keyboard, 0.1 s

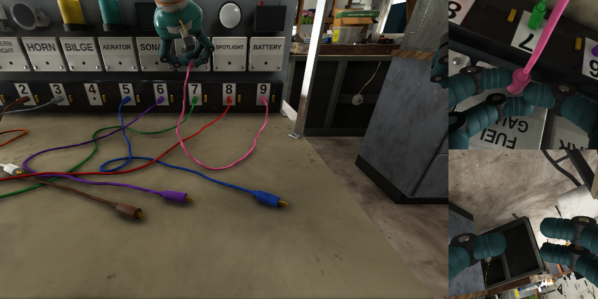R 343 61 311, 0 74 67, -93 -25 27, 26, tips 0 -22 129, 12 21 131, -12 21 131. L -85 57 537, 4 76 65, -95 23 -22, 0, tips 0 9 129, 12 -16 133, -12 2 128. Base. Head 0 29. Camera 193, 0 48 88, 100 0 0

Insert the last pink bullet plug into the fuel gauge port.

R> x1 L> w2
